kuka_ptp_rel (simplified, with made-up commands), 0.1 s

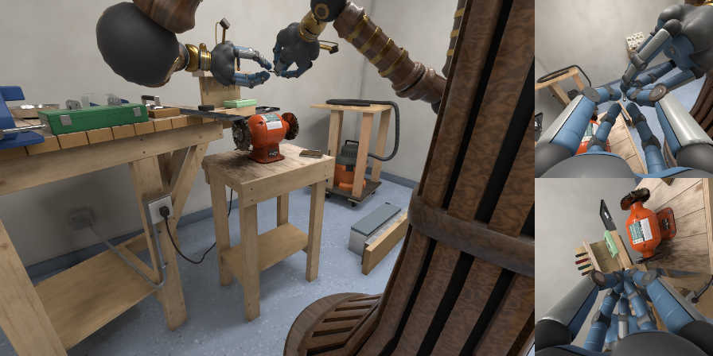R joints -37 -9 -14 136 -56 -92 -77, 514 -53 1136, 83 -26 -50, -1 88 -48, 0, tips 0 -9 179, 11 -1 180, 0 10 180, -11 1 180. L joints 53 39 -81 91 120 -82 40, 550 -7 1137, -38 -92 -14, -81 25 54, 20, tips 0 20 179, 20 0 179, 0 -20 179, -19 0 179. Torso joints 530. Base. Camera -150 569 1123, 71 -59 -39, -64 -77 -1

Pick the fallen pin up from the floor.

L: PTP_REL {A1 -0.04, A2 -0.25, A3 -0.14, A4 0.32, A5 -0.28, A6 0.30, A7 0.19}
L: GRIP(19.8)
